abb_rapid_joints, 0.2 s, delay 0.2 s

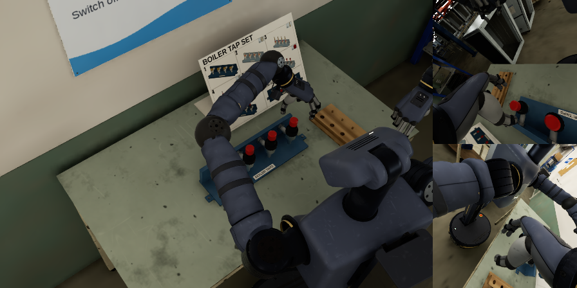R joints 147 96 -108 125 -32 109 124, 231 -330 1091, 0 0 -100, -34 94 0, 53, tips 15 13 124, 24 81 125, 6 81 125, -10 40 66, -22 39 60. L joints 103 1 -97 65 138 -72 -66, 484 -135 1003, 1 0 -100, 54 84 0, 75, tips 15 -2 125, 24 -91 126, 6 -91 126, -10 -39 65, -22 -40 57. Torso joints 621. Base. Camera -253 512 2139, 53 -25 -81, -43 -90 0
T_ROB_R: MoveAbsJ [146.9,96.3,-107.6,124.7,-32.0,108.6,123.5], vmax, fine, tool0;
T_ROB_R: g_MoveTo 53.4;
T_ROB_R: Set_thumb [14.8,12.5,123.9];
T_ROB_R: Set_index [23.9,80.9,125.4];
T_ROB_R: Set_middle [6.2,81.0,125.2];
T_ROB_R: Set_ring [-9.9,39.9,66.1];
T_ROB_R: Set_little [-21.5,39.2,59.7];
T_ROB_L: MoveAbsJ [103.4,1.1,-97.2,64.6,138.0,-72.0,-65.6], vmax, fine, tool0;
T_ROB_L: g_MoveTo 74.7;
T_ROB_L: Set_thumb [14.8,-1.6,124.6];
T_ROB_L: Set_index [24.0,-91.4,126.0];
T_ROB_L: Set_middle [6.4,-91.2,125.6];
T_ROB_L: Set_ring [-9.7,-39.3,64.5];
T_ROB_L: Set_little [-21.7,-39.8,56.9];
Set_torso [621.3];
Set_base [0.0,0.0,0.0];

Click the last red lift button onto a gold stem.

T_ROB_R: MoveAbsJ [146.8,96.3,-107.7,124.7,-32.1,108.5,123.4], vmax, fine, tool0;
T_ROB_R: g_MoveTo 53.6;
T_ROB_R: Set_thumb [14.9,12.7,123.9];
T_ROB_R: Set_index [24.4,81.2,125.3];
T_ROB_R: Set_middle [6.2,81.4,125.1];
T_ROB_R: Set_ring [-9.9,39.8,66.0];
T_ROB_R: Set_little [-21.3,39.3,59.8];
T_ROB_L: MoveAbsJ [109.8,2.7,-94.3,73.9,139.9,-70.1,-56.6], vmax, fine, tool0;
T_ROB_L: g_MoveTo 74.8;
T_ROB_L: Set_thumb [14.8,-1.7,124.7];
T_ROB_L: Set_index [24.0,-91.6,126.0];
T_ROB_L: Set_middle [6.3,-91.4,125.6];
T_ROB_L: Set_ring [-9.7,-40.3,65.5];
T_ROB_L: Set_little [-20.9,-39.7,59.1];
Set_base [0.0,-0.1,0.0];
